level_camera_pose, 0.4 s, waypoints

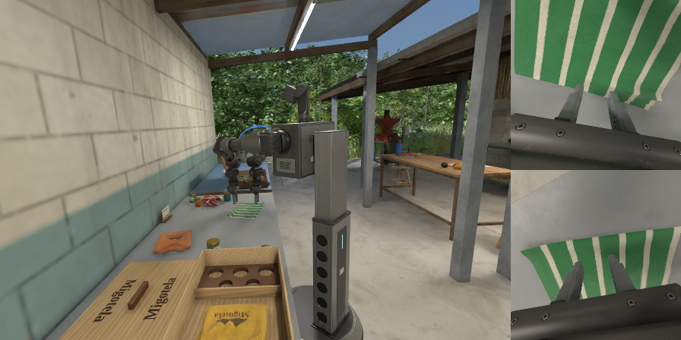R -18 535 1604, -4 100 2, -18 1 -98, 39. L -169 535 1627, 4 100 0, -18 0 -98, 38. Base. Camera 602, -1 19 98, 100 5 0
R495634651496600502482501402039 L458634657504600500482500402038 B500500500

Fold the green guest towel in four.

R496635649497600501474500403039 L459635659503600499474500403038
